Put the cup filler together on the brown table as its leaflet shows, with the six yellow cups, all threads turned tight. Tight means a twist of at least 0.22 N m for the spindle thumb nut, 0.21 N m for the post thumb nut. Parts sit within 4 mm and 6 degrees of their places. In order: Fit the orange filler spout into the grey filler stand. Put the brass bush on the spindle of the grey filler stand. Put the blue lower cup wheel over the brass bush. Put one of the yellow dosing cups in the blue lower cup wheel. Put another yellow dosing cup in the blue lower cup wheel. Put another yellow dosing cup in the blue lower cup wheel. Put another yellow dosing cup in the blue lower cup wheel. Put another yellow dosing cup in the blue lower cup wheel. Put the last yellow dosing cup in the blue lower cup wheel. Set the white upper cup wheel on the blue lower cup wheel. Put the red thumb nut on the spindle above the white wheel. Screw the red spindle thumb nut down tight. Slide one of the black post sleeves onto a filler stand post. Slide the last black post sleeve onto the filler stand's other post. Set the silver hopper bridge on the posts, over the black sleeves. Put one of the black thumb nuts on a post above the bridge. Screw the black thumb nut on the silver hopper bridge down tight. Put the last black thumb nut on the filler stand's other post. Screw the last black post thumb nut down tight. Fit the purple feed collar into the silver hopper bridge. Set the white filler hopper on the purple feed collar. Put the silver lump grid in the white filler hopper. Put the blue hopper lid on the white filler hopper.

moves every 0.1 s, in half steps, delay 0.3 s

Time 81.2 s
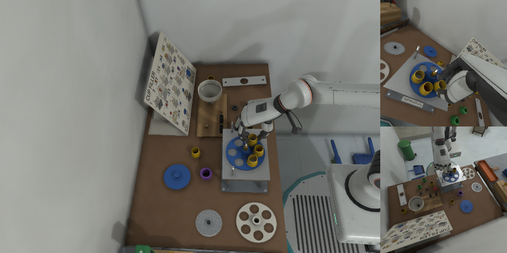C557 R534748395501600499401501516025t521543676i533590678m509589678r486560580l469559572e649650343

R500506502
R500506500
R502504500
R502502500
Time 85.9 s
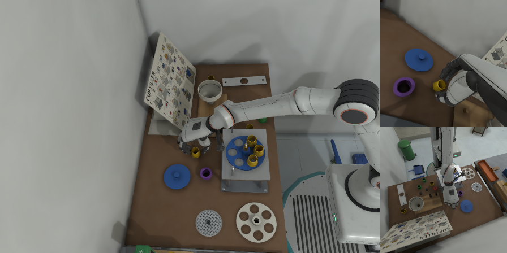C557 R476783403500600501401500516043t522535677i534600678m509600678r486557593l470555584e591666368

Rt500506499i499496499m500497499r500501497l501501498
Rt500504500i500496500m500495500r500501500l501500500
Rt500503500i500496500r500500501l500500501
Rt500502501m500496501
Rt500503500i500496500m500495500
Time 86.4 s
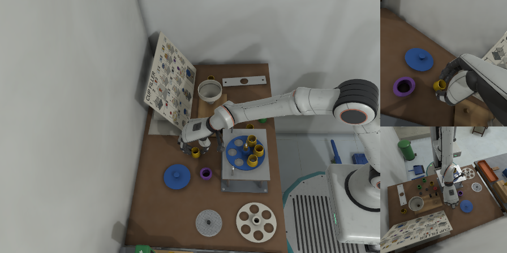C557 R476783403500600501401500516036t522539676i534596678m509597678r486557593l470556584e591666368

Rt500499500i500501500m500495500
Rt500501500i499500500m500499500
Rt500506498i500498499m500499499r500500499l501500499
Rt500511497i500496499m500497498r500500496l501500496
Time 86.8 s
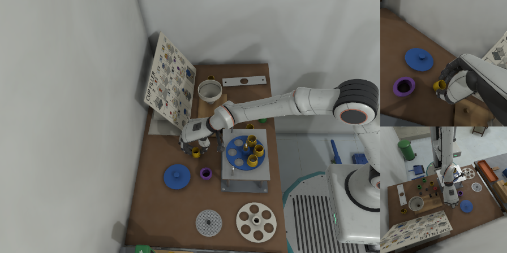C557 R476783403500600501401500516029t522542677i534592678m509592678r486557594l470556585e591666368

Rt500508498
Rt500508498i499496499r500500496l501501496
Rr500500496l501501496
Rt501508499r500500496
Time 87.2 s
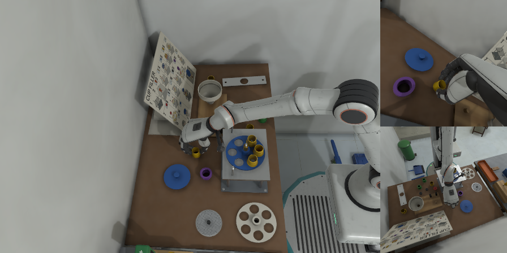C557 R476783403500600501401500516026t522543676i534592678m509590678r486557592l470556583e591666368

Rr500501496l500501497
Rr500501496l500501497
hold
Rr499501496l500501497
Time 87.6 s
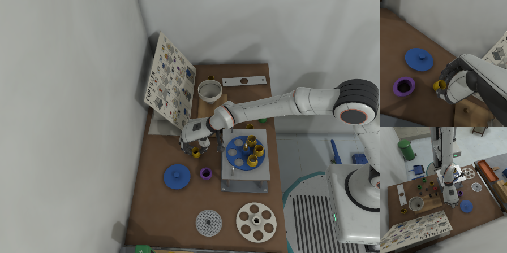C557 R476783403500600501401500516026t521544676i533592678m509590678r486557587l470557578e591666368

R502496498
hold
Rr500502499l500501499
hold
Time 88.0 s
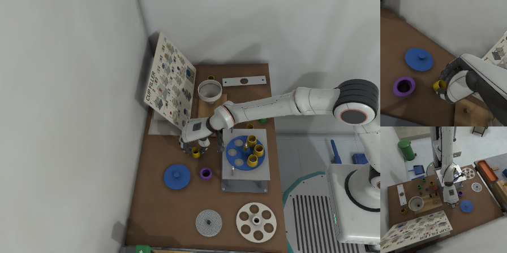C557 R476783403500600501401500516026t522544677i533592678m509590678r486558582l470558575e591666368

hold
R502476500i499495499r499502499
R504448498
R513422491500510500500
R526410484500520500500t501509498m500496499
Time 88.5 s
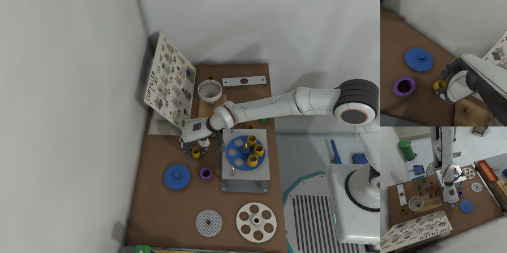C557 R476783403500600500401500516026t522544677i533592678m509590678r486560580l469559573e591665368

R541408474500526500500
R554414465500528500500t501511497i499494499m500495499
R564426458500530498500m500495498
R573430453500532496500t501511497
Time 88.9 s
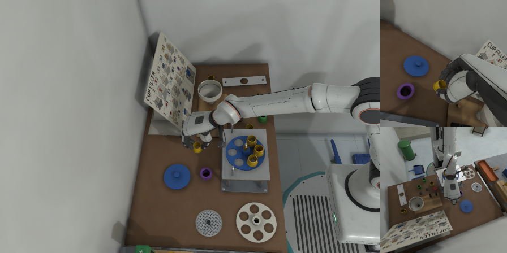C557 R479769401499600500403499524026t522544677i533592678m509590678r485561580l469560572e599660364

R577436449500534496500i499493498
R579442450500534496500
R580450448498532496500
R582458446498530496500
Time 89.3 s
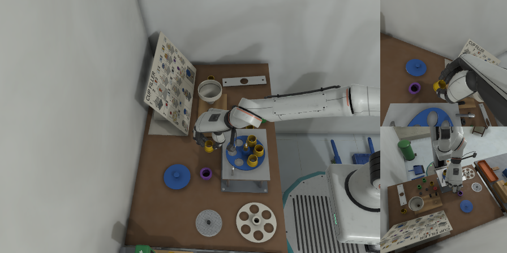C557 R492752393498600501411498545025t522544677i533592678m509590678r485561580l469560572e617652355

R582482448498528496500
R575508453499526494500
R549530469499516494500
R524538484500508496500
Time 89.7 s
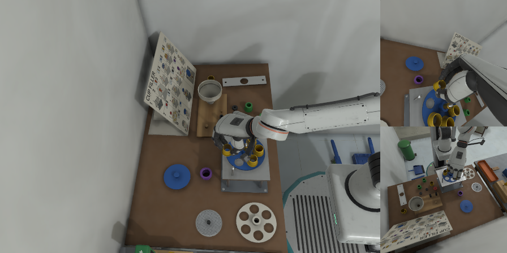C557 R511740380497600501427498568025t522544677i533591678m509589678r485561580l469560572e637649349

R506528497
R502512498498500496500
hold
hold
